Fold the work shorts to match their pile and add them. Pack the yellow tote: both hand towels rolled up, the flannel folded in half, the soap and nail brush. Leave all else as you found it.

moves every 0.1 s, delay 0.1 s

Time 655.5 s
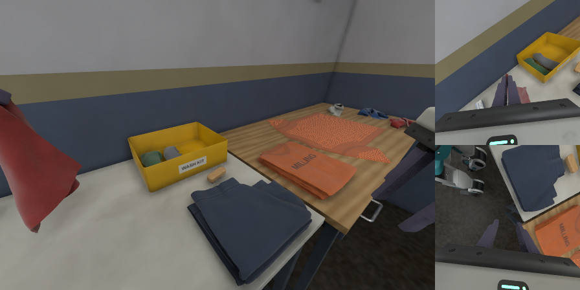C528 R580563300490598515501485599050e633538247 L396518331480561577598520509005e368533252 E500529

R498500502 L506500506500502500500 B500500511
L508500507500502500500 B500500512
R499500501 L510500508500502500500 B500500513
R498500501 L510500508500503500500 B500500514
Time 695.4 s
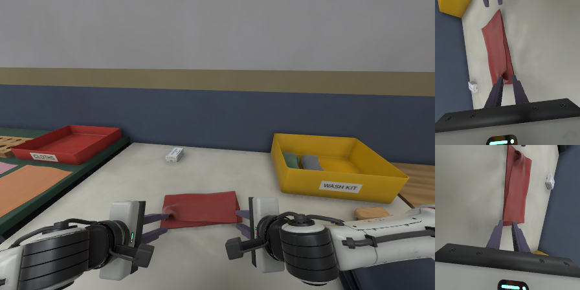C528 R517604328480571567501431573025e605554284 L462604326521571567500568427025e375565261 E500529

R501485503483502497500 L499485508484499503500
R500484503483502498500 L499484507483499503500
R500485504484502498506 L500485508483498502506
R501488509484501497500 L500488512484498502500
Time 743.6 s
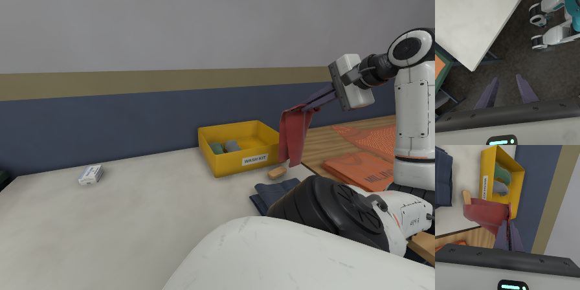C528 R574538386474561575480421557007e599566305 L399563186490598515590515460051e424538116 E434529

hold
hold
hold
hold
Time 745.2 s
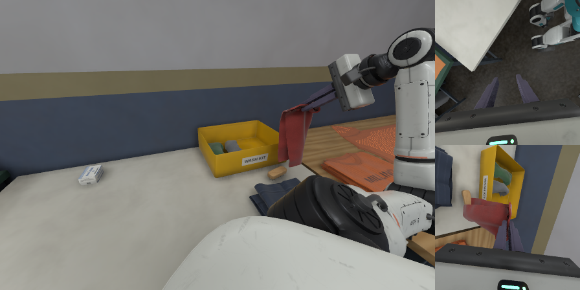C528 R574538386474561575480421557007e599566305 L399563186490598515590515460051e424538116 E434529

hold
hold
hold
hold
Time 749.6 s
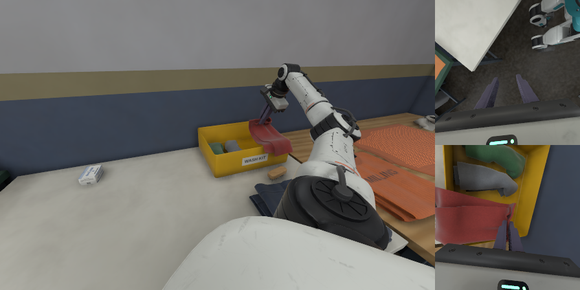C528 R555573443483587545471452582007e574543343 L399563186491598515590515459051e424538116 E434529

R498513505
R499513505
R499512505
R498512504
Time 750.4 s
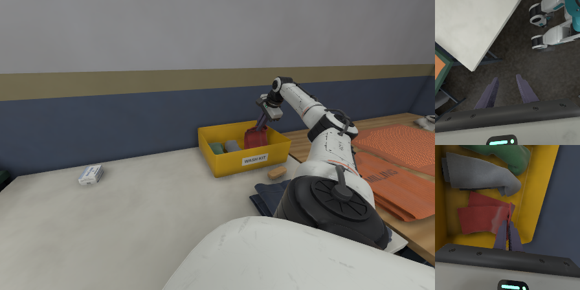C528 R554584447484588545470452582007e573544344 L399563186490598515590515459051e424538116 E434529

hold
hold
hold
R499504504501500501500
R497509508502500501500
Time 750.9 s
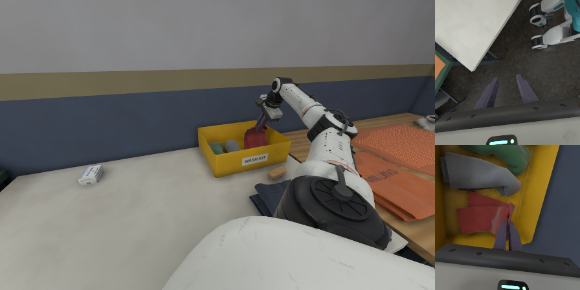C528 R553585447484587546471451582007e573544344 L399563186490598515590515460051e424538116 E434529

R496511510503500501500
R496510510503500501500
R497510510503500501500
R496510510503500501500
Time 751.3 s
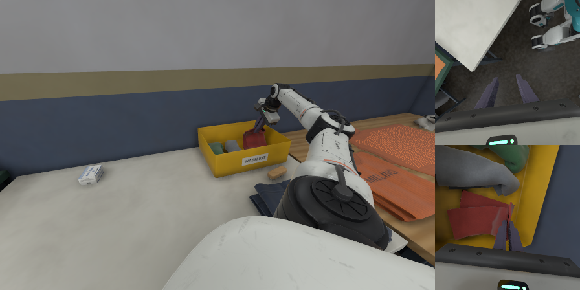C528 R552589452482585549471448580007e572544344 L399563187490598515590515459051e424538116 E434529

R496510510504500501500
R496509510504500501500
R497510510503500501500
R497510510503500502500
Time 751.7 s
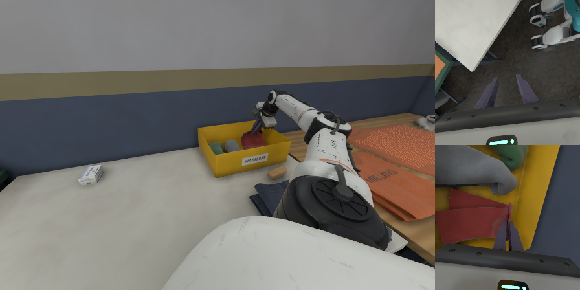C528 R550594456481582554472443577007e571545345 L399563187490598515590515459051e424538116 E434529

R497509510504500502500
R496508509504500501500
R496508508504500501500
R497508508504500502500
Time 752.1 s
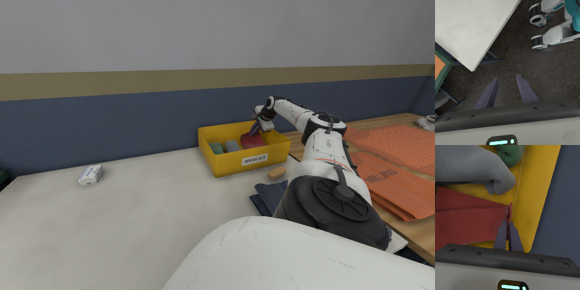C528 R549598460480579558473439574007e569545346 L399563186490598515590515460051e424538116 E434529

R498508508504500502500
R497508508504500501500
R497508508504500501500
R497508508505500502500
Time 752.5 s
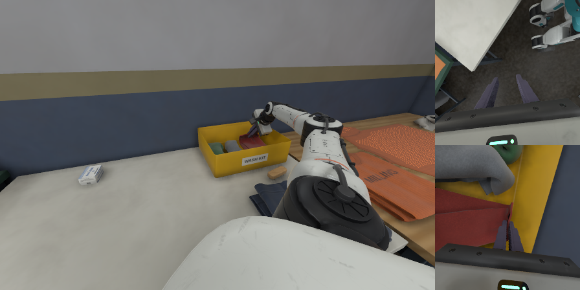C528 R548601464478575562475434571007e568546347 L399563186490598515590515460051e424538116 E434529

R497508508505500502500
R497508508504500501500
R497507507503500501500
R499506505503500501500
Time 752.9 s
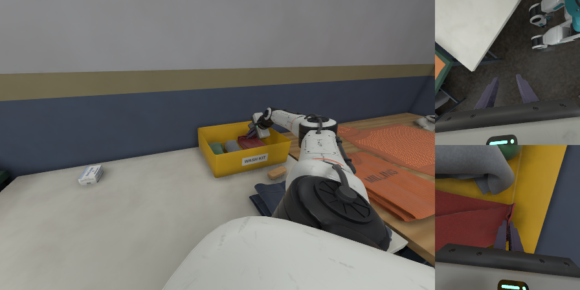C528 R546605467476571567476429566007e567546348 L399563186490598515590515460051e424538116 E434529

R499506504503500501500
R499506504503500501500
R498505504502500501500
R499505504502500501500
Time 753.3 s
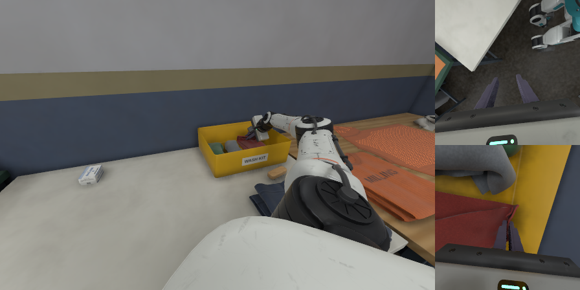C528 R546608469475567570477426563007e565547348 L399563186490598515590515460051e424538116 E434529

R498506504503500501500
R499506505503500501500
hold
R500501501
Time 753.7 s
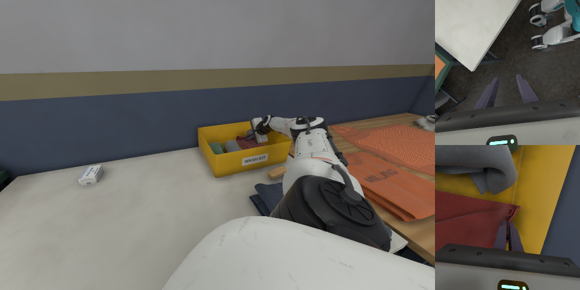C528 R545610471474565572479424561007e563547349 L399563187490598515590515460051e424538116 E434529

hold
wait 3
R501501500
hold
hold
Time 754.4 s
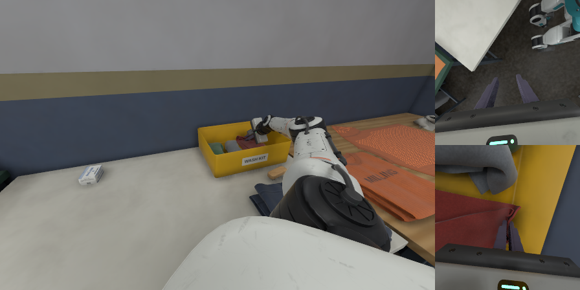C528 R545610471474565572478424561007e563547350 L399563187490598515590515460051e424538116 E434529

R501500500500500500505
R501499500500500500506
R500499500
R500499500500500500513
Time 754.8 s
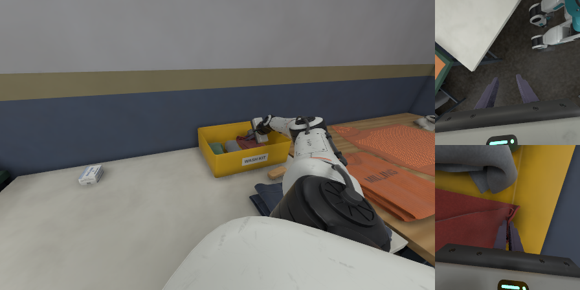C528 R546610471474564572479424561012e563547350 L399563187490598515590515460051e424538116 E434529

R500498500
R500499500500500500507
R500499500
R500499499
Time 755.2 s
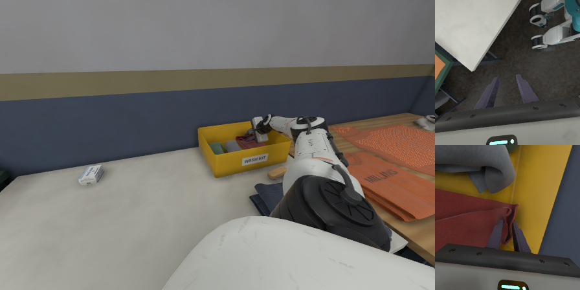C528 R546608471474564572479423560026e563547349 L399563187490598515590515460051e424538116 E434529

R499495499
R499490500
R500487500
R500487500
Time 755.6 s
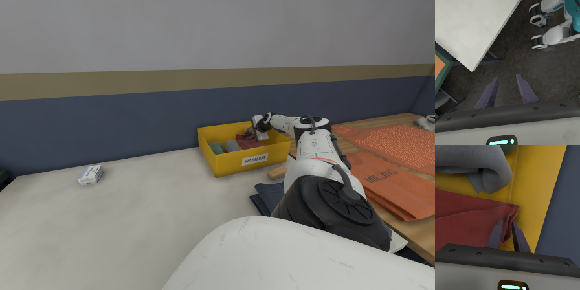C528 R545605471474564572479423561026e565547349 L399563186490598515590515460051e424538116 E434529

R500487500
R500487500
R500487500
R500487499499500500500
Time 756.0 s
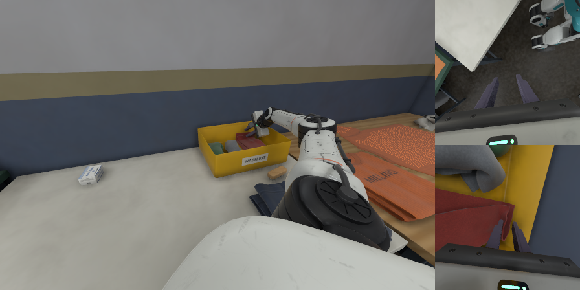C528 R546600471474564572479424561026e566547348 L399563186490598515590515460051e424538116 E434529

R501486493497500499500
R502485487494500498505
R503484484493500497500
R503485484492500497503
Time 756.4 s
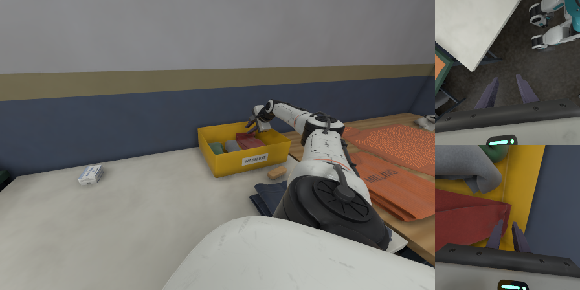C528 R546593467476569568477428565026e569546346 L399563187490598515590515460051e424538116 E434529

R503485484492500497500
R502485484492500497500
R503484483492500497500
R503485483492500497500
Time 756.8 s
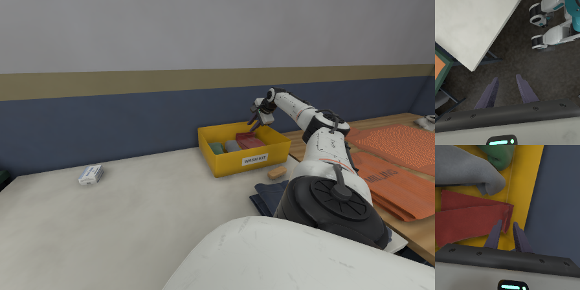C528 R548587460479578559474437574029e570544346 L399563186490598515590515460051e424538116 E434529

R503488480490500496500
R503491477487500495500
R503493475485500495500
R503493474485500495500
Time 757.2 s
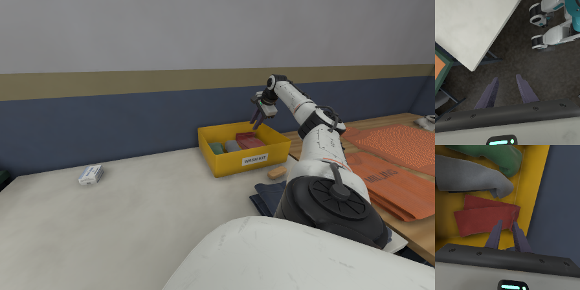C528 R549581450484588545471452583029e568542347 L399563187490598515590515459051e424538116 E434529

R503492474485500494500
R504492474485500494500
R503493474485500494500
R503493476486500495500
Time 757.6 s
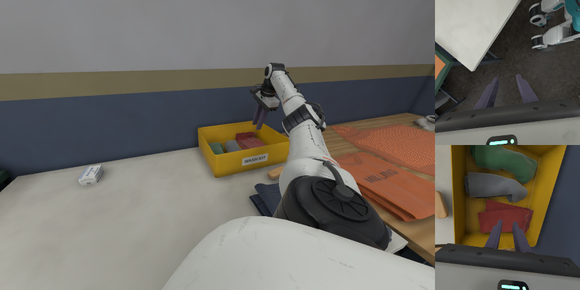C528 R551578439491597525468474591029e558540352 L399563187490598515590515460051e424538116 E434529

R501495484491500496500
hold
hold
R500501501500500500500
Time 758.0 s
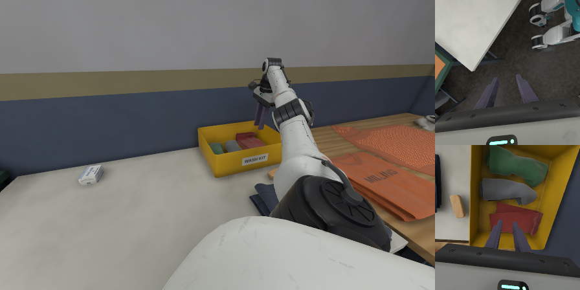C528 R551576433495599514467485593029e551537354 L399563187490598515590515459051e424538116 E434529

hold
hold
R505509496499498500505
R509519492499496499504
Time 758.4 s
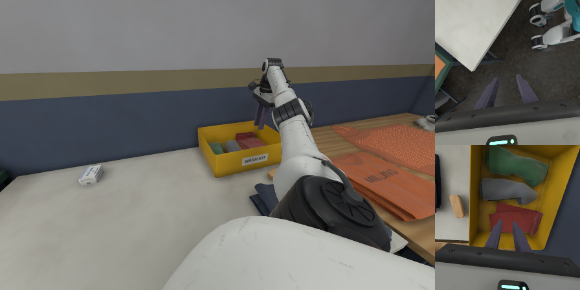C528 R551576433495599514467485593029e550537354 L399563187490598515590515460051e424538116 E434529

R513523490499495499500
R512523489498495500505
R511522490498495501500e523505490
R511523490498495500503e521506490
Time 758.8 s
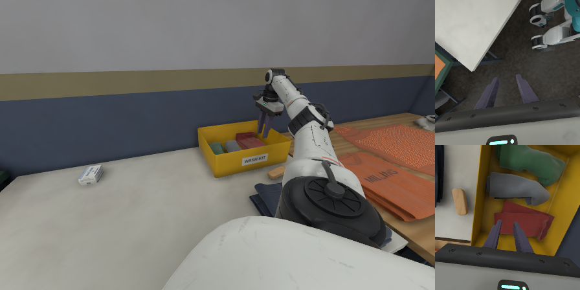C528 R556586429496599512460488591033e562541350 L399563186491598515590515460051e424538116 E434529

R511523490498495500500e518505490
R510522491498495500500e516504491
R508518493499497500500
R504515497
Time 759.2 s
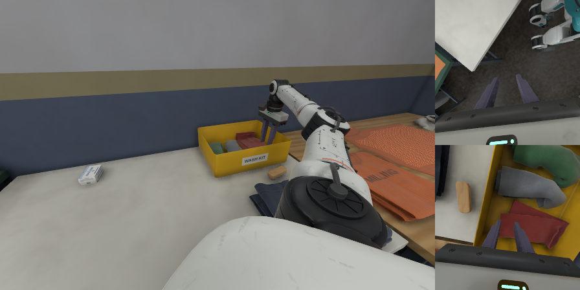C528 R561596425496600509453490588036e569543346 L399563187490598515590515460051e424538116 E434529

R502514499500499500500
R501513499
R501513498
R501514498500499501500
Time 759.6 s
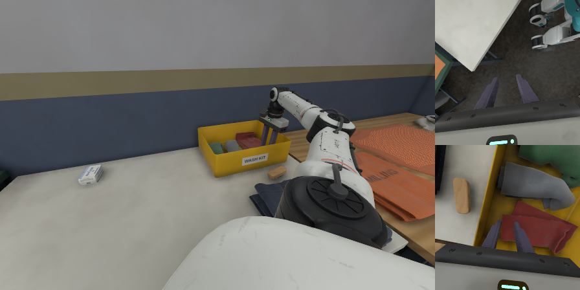C528 R562602424496600509452490587036e572543344 L399563186490598515590515459051e424538116 E434529

R502514498
R502512499
R501507499
R500502500
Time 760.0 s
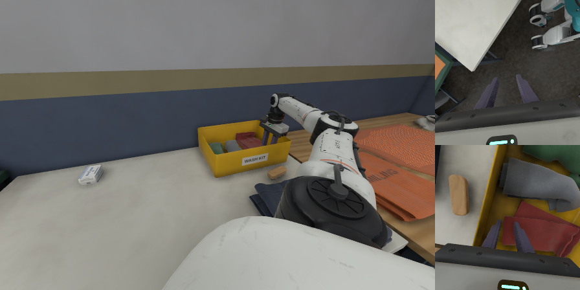C528 R562608424495599509452490587036e574544343 L399563186491598515590515460051e424538116 E434529

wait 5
R499499500
hold
hold
hold
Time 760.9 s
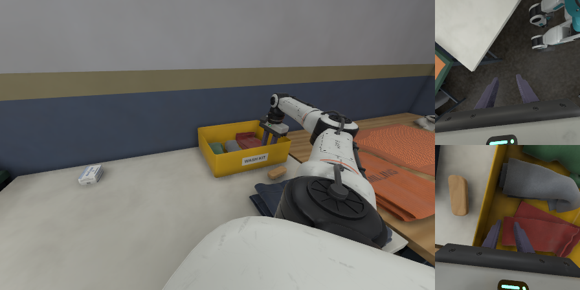C528 R562608424495599509452490587036e574544343 L399563186490598515590515460051e424538116 E434529

R500505501501500500500
R500509501502500501500
R500511500502500501500
R500511499502500501500
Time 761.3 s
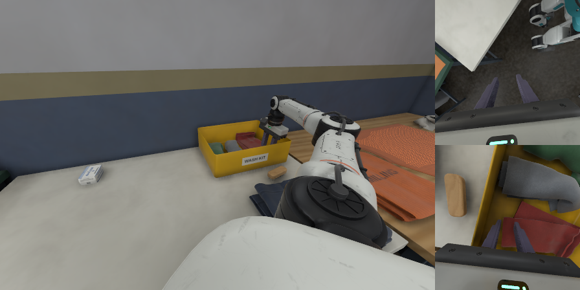C528 R562610424494599510452488587036e575544343 L399563186490598515590515459051e424538116 E434529

R499510500503500502500
R499510500
R499506500501500501500
R499504500
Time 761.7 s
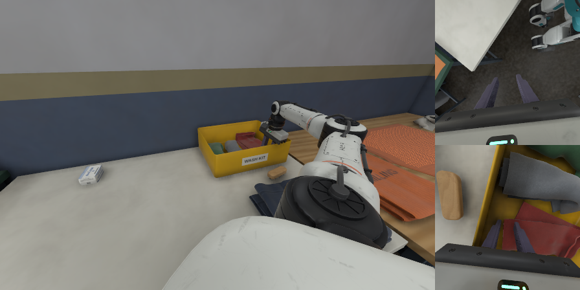C528 R562614424492599514452484586036e577545341 L399563187490598516590515460051e424538116 E434529

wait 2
R499505501500500500496
R498505501500500500492
R498505502
R497504504500500501493
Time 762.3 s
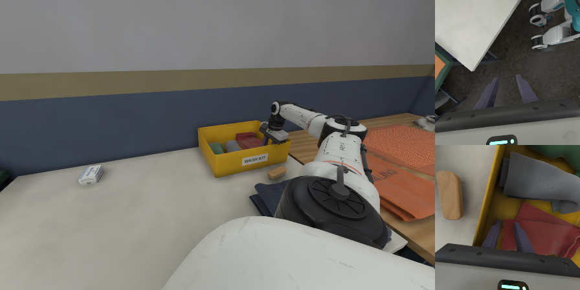C528 R562614424493599514452484586031e577545341 L399563187491598516590515460051e424538116 E434529

R499504503
R499504503500500500495
R499504504
R499503503500500500496
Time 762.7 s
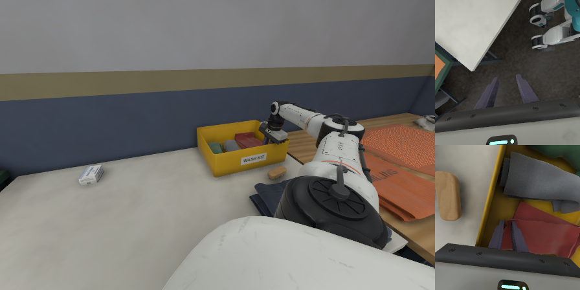C528 R561614425492599514452484586020e576545342 L399563187491598516590515460051e424538116 E434529

R499504503
R499504502500499499496
R499504503
R499504502499500500496
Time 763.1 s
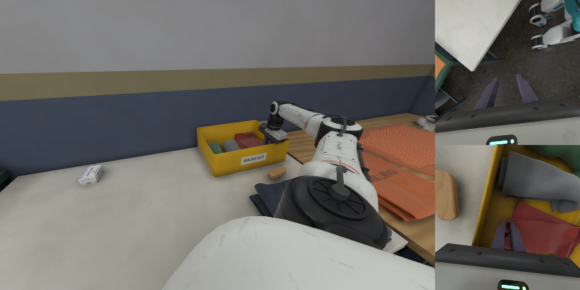C528 R560614426492599515452483586012e576545342 L399563187490598516590515460051e424538116 E434529

R499504502
R499504502499500500497
R499504502
R500505502500500499500
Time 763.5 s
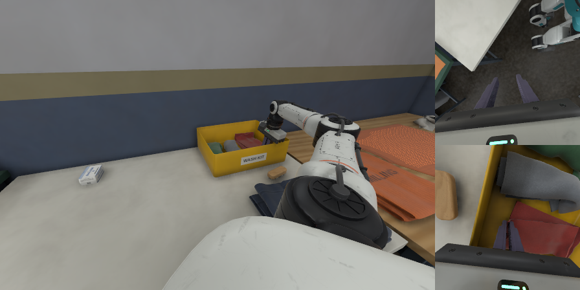C528 R560614427491599514452483586007e575545343 L399563187490598516590515460051e424538116 E434529

hold
hold
hold
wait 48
R499500501499501500500
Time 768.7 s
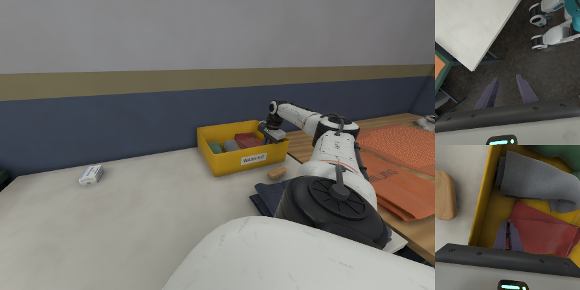C528 R560614427492599515452483586007e575545343 L399563187491598516590515460051e424538116 E434529

R498497501
R497494501499501499500
R497491500499502499490
R497491500
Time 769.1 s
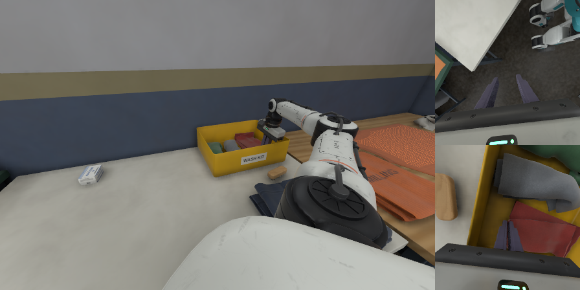C528 R559611427493599514453485587005e574545343 L399563186490598515590515460051e424538116 E434529

R497492501500502500500
R494494502500503500500
R491496502499503500500
R491497502499503500500
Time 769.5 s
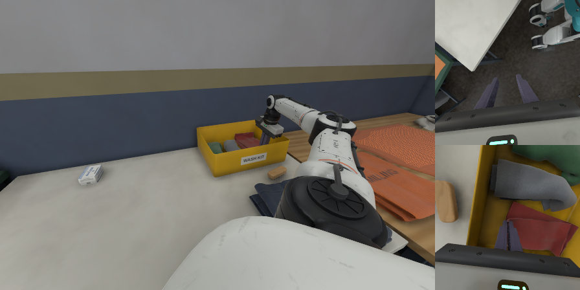C528 R557608427493599514457485589004e573544344 L399563187490598515590515460051e424538116 E434529

R492497501500504500500
R492496501500504499500
R491496502500503500500
R490497502500503500500
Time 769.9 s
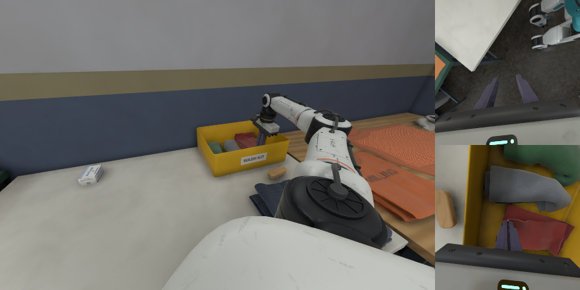C528 R553607428494599513461485591004e571544345 L399563187490598515590515459051e424538116 E434529

R491498502499504500500
R491497502499504500500
R491497502500504500500
R493500501500503500500
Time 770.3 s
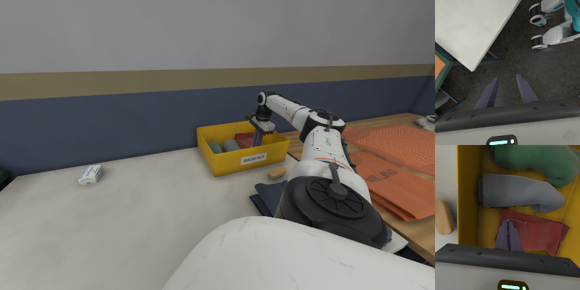C528 R549605429495599513466486593004e568544347 L399563186490598515590515459051e424538116 E434529

R493503501500503500500
R494505501500503500500
R494505501500503500500
R494505501500503500500
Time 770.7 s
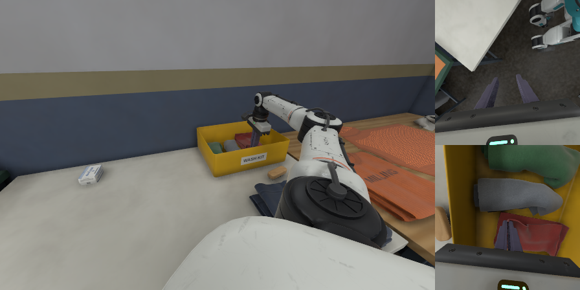C528 R546607429496599513470486594004e567543347 L399563186490598515590515460051e424538116 E434529

R494505501500503500500
R494505501500503500500
R494504501500502500500
R496502501
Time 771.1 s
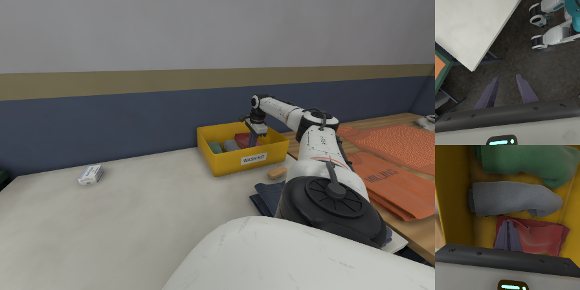C528 R544609430497599514474486596004e566543348 L399563186490598515590515460051e424538116 E434529

hold
hold
R501501498500501500500
R502503496499501500500
R502504495499501500500
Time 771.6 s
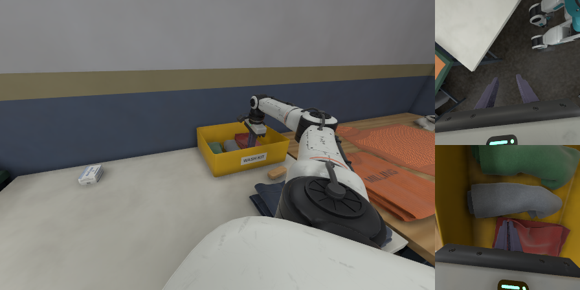C528 R543609430497599514475486596004e566543348 L399563186490598515590515460051e424538116 E434529

R502504494499501500500
R502504494499501500500
R503503495499501500500
R502504495
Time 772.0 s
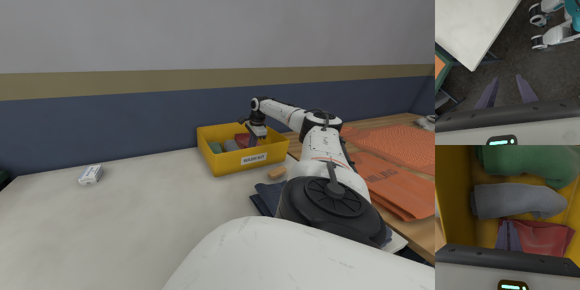C528 R544611428497599513476487596004e568544347 L399563187490598515590515460051e424538116 E434529

R502504495499501500515
R502502496499501500506
R501501497499500500515
R501500498
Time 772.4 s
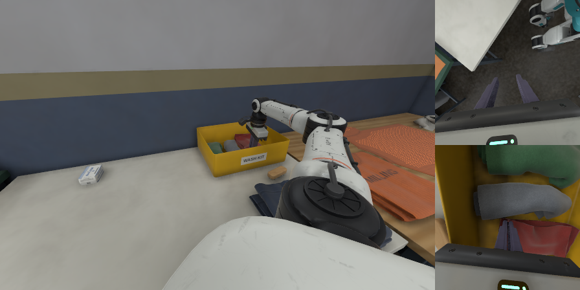C528 R545612426497599512477487596004e569544346 L399563187490598515590515460051e424538116 E434529

R500498499500500500509
R500498499
R501498498500500500520
R503495499
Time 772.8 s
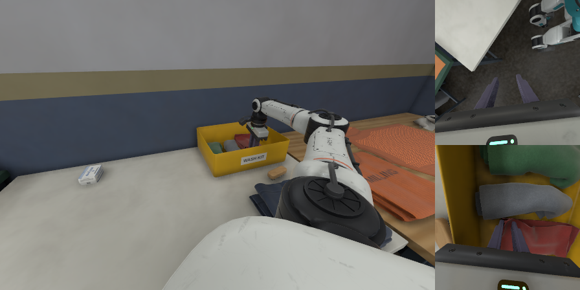C528 R545611425497599512476488596028e570543346 L399563186490598515590515460051e424538116 E434529

R505491499500499500503
R505489500501499500500
R505489500501499500503
R505490500
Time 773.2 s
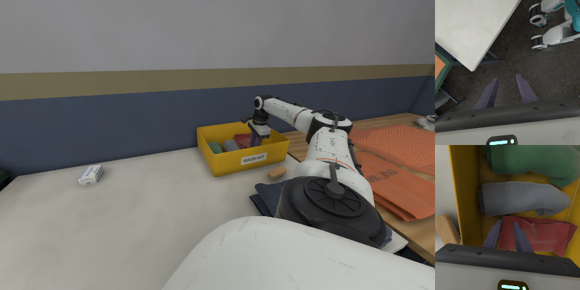C528 R546608425497599512476487596034e572543345 L399563186490598515590515460051e424538116 E434529

R506490500500500500503
R506490499501500500500
R505490499e504502498
R503494500e502503500
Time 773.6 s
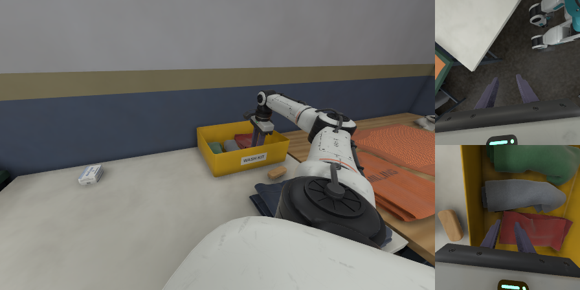C528 R549603424497599513475486596040e573543344 L399563186490598515590515459051e424538116 E434529

Re500501501
R500500500
hold
hold
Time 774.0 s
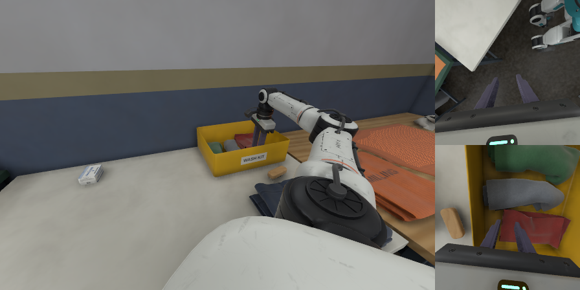C528 R550602424497599514475486596040e573543344 L399563187490598515590515459051e424538116 E434529

hold
R502505501
R505510501501499500503
R506512501
R506512501501500501497
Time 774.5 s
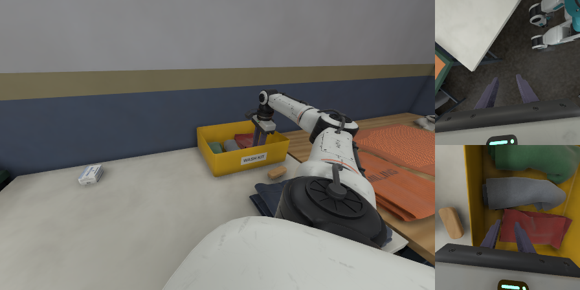C528 R551604425497599514474485596040e574543343 L399563186491598515590515459051e424538116 E434529

R506512502
R506511502
R504510501
R502508500501500500504
